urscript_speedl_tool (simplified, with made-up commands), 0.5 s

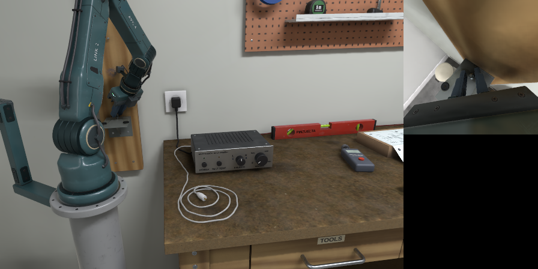R -318 266 1002, -53 77 37, 57 0 82, 19. Camera 1271, -1 34 94, 100 3 0

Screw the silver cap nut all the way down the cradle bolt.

speedl(in_tool([0.002, 0.000, 0.001, -0.17, 0.00, 0.20]), a=5)
rq_move(231)
